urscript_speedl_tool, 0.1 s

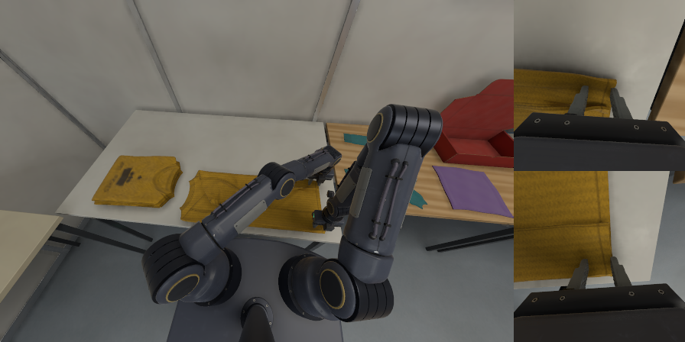R 280 770 222, 0 100 0, 100 0 -9, 38. L 296 770 441, 0 100 0, 100 0 -10, 38. Base. Head 6 56. Camera 795, 0 83 56, 100 0 0

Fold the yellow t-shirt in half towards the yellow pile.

speedl(in_tool([0.000, 0.000, 0.000, 0.00, 0.00, 0.00]), a=5) # right
rq_move(168) # right
speedl(in_tool([-0.002, 0.001, 0.004, 0.00, 0.00, 0.00]), a=5) # left
rq_move(168) # left
set_base([0.000, 0.000, 0.00])
set_head([0.00, 0.00])
